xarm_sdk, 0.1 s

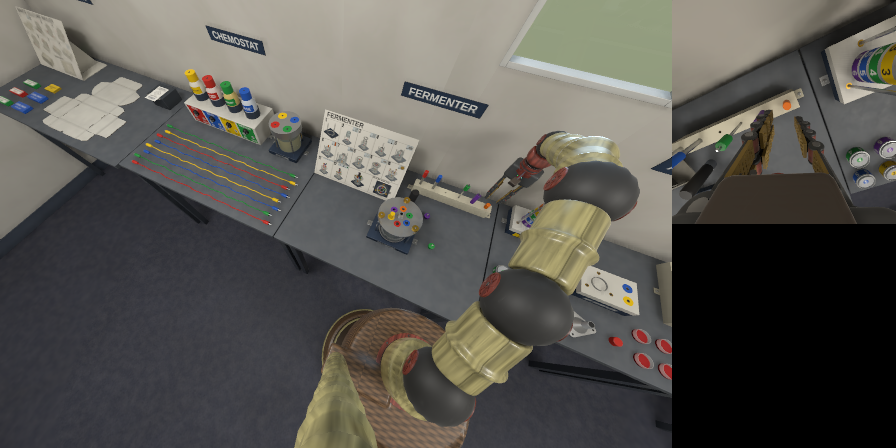R 766 -183 927, -1 0 -100, -40 -92 0, 34. Base. Camera 39 214 1722, 40 18 -90, 40 -92 0
arm.set_servo_cartesian([765.8, -183.1, 926.5, 179.9, 0.5, -23.6])
arm.set_gripper_position(218)
base.move(0.0, 0.0, 0.0)

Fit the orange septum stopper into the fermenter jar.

arm.set_servo_cartesian([775.0, -194.6, 907.5, 179.9, 0.0, -22.2])
